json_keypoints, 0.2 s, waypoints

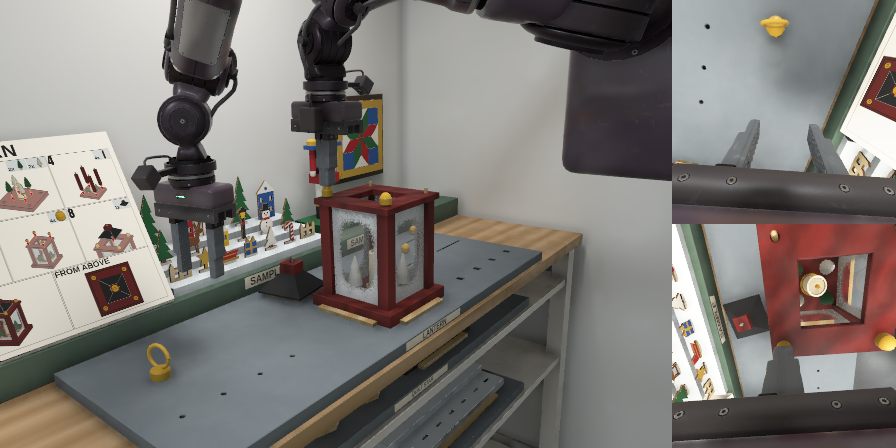R 506 62 234, 1 1 -100, -100 0 -1, 0. L 566 275 133, 0 0 -100, 98 19 0, 52. Base. Camera -83 719 391, 64 -73 -26, -76 -65 -3
{"right": {"points": [504.1, 60.6, 353.7, 515.6, 62.0, 233.9, 495.7, 61.9, 233.6]}, "left": {"points": [566.3, 274.9, 253.4, 601.5, 281.7, 133.5, 531.1, 268.3, 133.4]}, "base": [0.0, 0.0, 0.000]}

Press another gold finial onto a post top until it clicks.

{"right": {"points": [504.8, 60.3, 345.8, 514.7, 60.5, 225.8, 494.7, 60.4, 225.8]}, "left": {"points": [568.8, 275.5, 252.4, 603.8, 282.3, 132.3, 533.3, 268.9, 132.4]}}
